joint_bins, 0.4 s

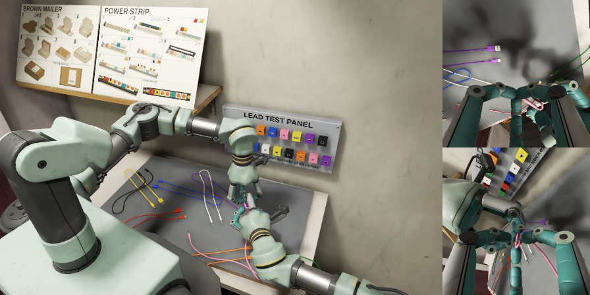R joints 67 44 -98 131 -7 -53 -78, 494 -14 137, 70 69 -19, -13 -14 -98, 19, tips 0 -17 133, 15 9 133, -16 9 133. L joints 99 13 -102 83 -104 95 -38, 517 9 120, -7 -6 -100, 21 -98 4, 1, tips 0 8 132, 7 -4 132, -8 -4 132. Torso joints 324. Base. Camera -73 -357 799, 66 50 -56, 57 -82 -6

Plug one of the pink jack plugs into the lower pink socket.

130 145 127 158 137 114 125 35 128 128 128 128 128 128 128 128 128 128 128 128 128 128 128 128 0 128 128 128 128 128 128 128 128 128 128 128 128 128
